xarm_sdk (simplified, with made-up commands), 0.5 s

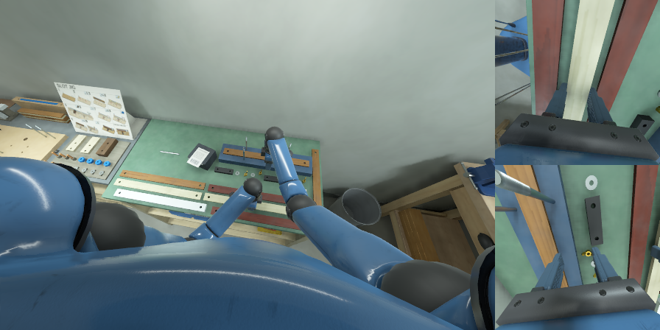R 570 -21 91, -1 0 -100, -100 0 1, 54. L 351 34 27, 0 0 -100, 100 -1 0, 39. Base. Camera 97 12 854, 50 9 -86, 17 -99 0
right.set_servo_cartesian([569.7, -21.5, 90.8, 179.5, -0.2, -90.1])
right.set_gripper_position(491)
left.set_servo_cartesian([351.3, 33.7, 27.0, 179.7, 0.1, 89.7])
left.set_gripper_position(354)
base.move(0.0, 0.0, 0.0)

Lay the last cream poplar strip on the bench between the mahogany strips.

right.set_servo_cartesian([632.6, -3.2, 80.6, 179.9, -0.1, -90.7])
left.set_servo_cartesian([351.3, 33.8, 27.5, 179.8, 0.1, 89.7])
left.set_gripper_position(0)
